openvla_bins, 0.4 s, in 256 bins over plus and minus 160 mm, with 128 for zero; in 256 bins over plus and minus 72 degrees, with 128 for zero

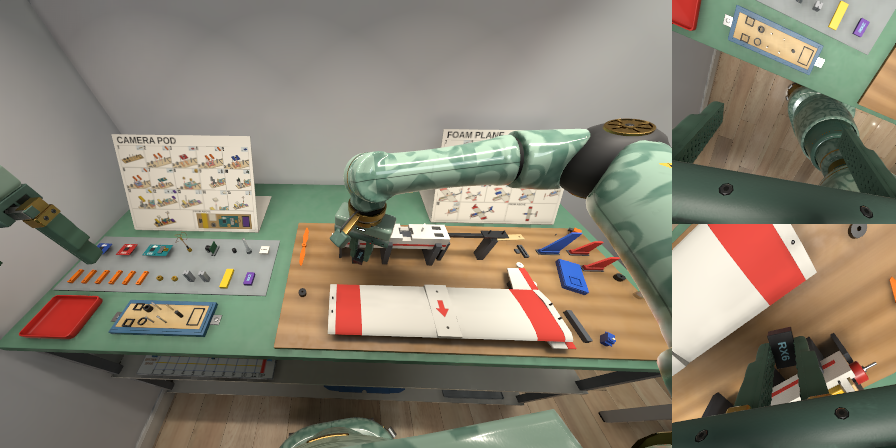R 56 67 515, 0 69 72, -92 -29 27, 21. L -379 44 283, 0 69 72, 99 -11 9, 110. Base. Head -8 46. Camera 564, 0 -69 -72

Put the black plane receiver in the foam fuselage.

180 85 139 128 171 174 1 128 128 128 128 128 128 255 128 128 128 128 128
